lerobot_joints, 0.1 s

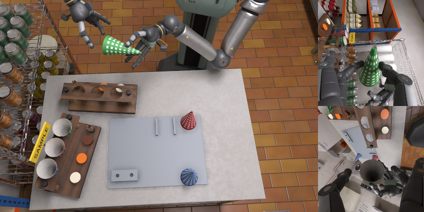R joints 164 14 133 95 74 47 8, 513 -382 387, 35 53 -77, -91 -1 -42, 96, tips 0 -57 145, 23 102 130, 0 56 147, -23 102 129. L joints 43 -10 -72 112 52 -49 169, 519 -248 363, 82 -56 13, -17 -2 99, 32, tips 0 26 145, 23 -87 141, 0 -24 147, -23 -86 140. Torso joints 711. Base. Camera 1093 17 1255, -38 -9 -92, -24 97 1
{"right_j1.pos": 163.5, "right_j2.pos": 13.5, "right_j3.pos": 133.5, "right_j4.pos": 95.4, "right_j5.pos": 74.1, "right_j6.pos": 46.9, "right_j7.pos": 8.4, "right_grip.pos": 76, "right_thumb_x.pos": 0.0, "right_thumb_y.pos": -57.0, "right_thumb_z.pos": 144.7, "right_index_x.pos": 23.0, "right_index_y.pos": 101.5, "right_index_z.pos": 130.2, "right_middle_x.pos": 0.0, "right_middle_y.pos": 56.2, "right_middle_z.pos": 146.9, "right_ring_x.pos": -23.0, "right_ring_y.pos": 102.3, "right_ring_z.pos": 129.2, "left_j1.pos": 42.8, "left_j2.pos": -9.9, "left_j3.pos": -72.4, "left_j4.pos": 111.9, "left_j5.pos": 52.0, "left_j6.pos": -48.9, "left_j7.pos": 169.4, "left_grip.pos": 25, "left_thumb_x.pos": 0.0, "left_thumb_y.pos": 26.1, "left_thumb_z.pos": 145.2, "left_index_x.pos": 23.0, "left_index_y.pos": -86.8, "left_index_z.pos": 140.8, "left_middle_x.pos": 0.0, "left_middle_y.pos": -23.6, "left_middle_z.pos": 146.6, "left_ring_x.pos": -23.0, "left_ring_y.pos": -86.5, "left_ring_z.pos": 140.2, "t1.pos": 710.7, "forward.pos": 0.0, "left.pos": 0.0, "turn_left.pos": 0.0}

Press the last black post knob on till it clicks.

{"right_j1.pos": 163.5, "right_j2.pos": 13.5, "right_j3.pos": 133.4, "right_j4.pos": 95.4, "right_j5.pos": 74.1, "right_j6.pos": 47.0, "right_j7.pos": 8.4, "right_grip.pos": 76, "right_thumb_x.pos": 0.0, "right_thumb_y.pos": -57.4, "right_thumb_z.pos": 144.6, "right_index_x.pos": 23.0, "right_index_y.pos": 102.6, "right_index_z.pos": 129.0, "right_middle_x.pos": 0.0, "right_middle_y.pos": 55.9, "right_middle_z.pos": 146.5, "right_ring_x.pos": -23.0, "right_ring_y.pos": 102.4, "right_ring_z.pos": 129.1, "left_j1.pos": 42.8, "left_j2.pos": -9.9, "left_j3.pos": -72.4, "left_j4.pos": 111.9, "left_j5.pos": 52.0, "left_j6.pos": -48.9, "left_j7.pos": 169.4, "left_grip.pos": 14, "left_thumb_x.pos": 0.0, "left_thumb_y.pos": 21.0, "left_thumb_z.pos": 143.7, "left_index_x.pos": 23.0, "left_index_y.pos": -86.8, "left_index_z.pos": 140.8, "left_middle_x.pos": 0.0, "left_middle_y.pos": -16.1, "left_middle_z.pos": 144.7, "left_ring_x.pos": -23.0, "left_ring_y.pos": -87.2, "left_ring_z.pos": 140.3, "t1.pos": 710.7, "forward.pos": 0.0, "left.pos": 0.0, "turn_left.pos": 0.0}
